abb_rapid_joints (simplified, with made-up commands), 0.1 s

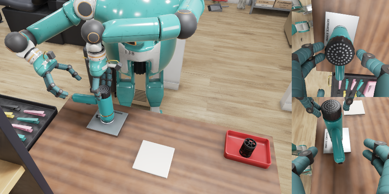R joints 21 65 11 117 106 -79 52, 409 -261 194, 24 72 -65, 95 -32 0, 85, tips 0 -52 145, 12 50 146, -12 51 146. L joints 112 14 -73 70 -82 92 67, 430 -137 191, 0 0 -100, 97 -24 0, 59, tips 0 39 145, 12 -37 146, -12 -37 146. Torso joints 468. Base. Camera 1079 7 763, -73 2 -69, 2 100 1
T_ROB_R: MoveAbsJ [20.6,64.7,11.4,116.7,106.2,-79.4,51.7], v10, fine, tool0;
T_ROB_R: g_MoveTo 85.4;
T_ROB_R: Set_thumb [0.0,-52.0,145.3];
T_ROB_R: Set_index [11.5,50.4,146.3];
T_ROB_R: Set_middle [-11.5,50.7,146.4];
T_ROB_L: MoveAbsJ [112.3,13.6,-73.4,70.2,-81.9,92.0,66.6], v10, fine, tool0;
T_ROB_L: g_MoveTo 58.9;
T_ROB_L: Set_thumb [0.0,38.8,145.5];
T_ROB_L: Set_index [11.5,-37.4,146.3];
T_ROB_L: Set_middle [-11.5,-36.8,146.3];
Set_torso [468.0];
Set_base [0.0,0.0,0.0];

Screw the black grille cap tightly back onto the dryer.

T_ROB_R: g_MoveTo 86.0;
T_ROB_R: Set_thumb [0.0,-52.2,145.3];
T_ROB_R: Set_index [11.5,50.8,146.3];
T_ROB_R: Set_middle [-11.5,50.9,146.3];
T_ROB_L: MoveAbsJ [112.9,14.0,-74.5,70.4,-80.8,91.2,93.5], v50, fine, tool0;
T_ROB_L: Set_thumb [0.0,38.5,145.5];
T_ROB_L: Set_index [11.5,-37.8,146.3];
T_ROB_L: Set_middle [-11.5,-36.9,146.3];
